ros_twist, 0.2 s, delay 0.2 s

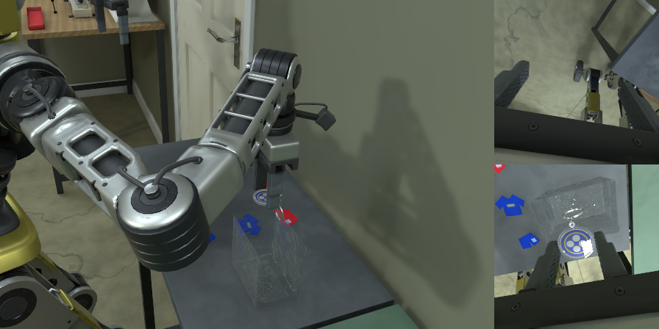R 306 -413 201, 0 0 -100, -34 -94 0, 43. L 413 299 261, 0 0 -100, 0 -100 0, 110. Base. Camera -170 -888 672, 57 63 -53, 76 -65 4

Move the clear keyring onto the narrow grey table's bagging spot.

right_twist: {linear: {x: 0.001, y: 0.001, z: -0.147}, angular: {x: 0.00, y: 0.00, z: 0.00}}
right_gripper: {position: 0.037}
left_twist: {linear: {x: 0.000, y: 0.000, z: 0.000}, angular: {x: 0.00, y: 0.00, z: 0.00}}
left_gripper: {position: 0.110}
cmd_vel: {linear: {x: 0.000, y: 0.000}, angular: {z: 0.00}}
